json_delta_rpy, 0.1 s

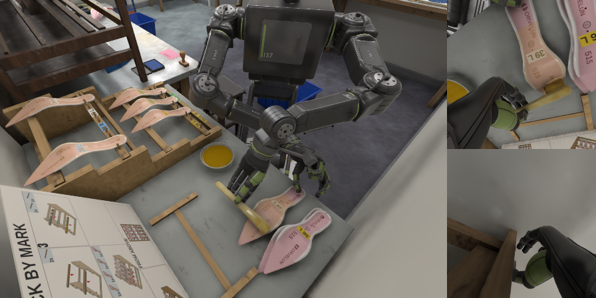R 531 145 814, 98 -2 -21, 4 100 7, 40, tips 14 19 124, 24 75 125, 6 74 125, -10 40 66, -21 39 60. L 640 -48 870, 79 -41 -45, 47 -6 88, 3, tips 14 -41 123, 22 -57 126, 4 -61 125, -14 -61 123, -28 -65 110. Base. Camera 924 -16 1387, -65 -16 -75, -23 97 -1

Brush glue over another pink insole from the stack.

{"left": {"position": {"x": 1.9, "y": 1.7, "z": -0.8}, "grip": 0.00}}
